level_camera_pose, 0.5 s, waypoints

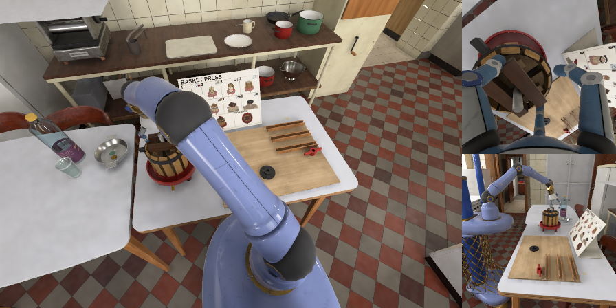R -290 601 552, -4 96 29, 78 -16 61, 96, tips 0 -66 146, 31 18 145, -56 35 146. Base. Head -13 54. Camera 833, 0 81 58, 100 0 0
R427650388496596529578484561096t500500500i500500500m500500500 B500500500 E500500

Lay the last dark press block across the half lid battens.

R428652388496596529578484561082t500501500m500500501
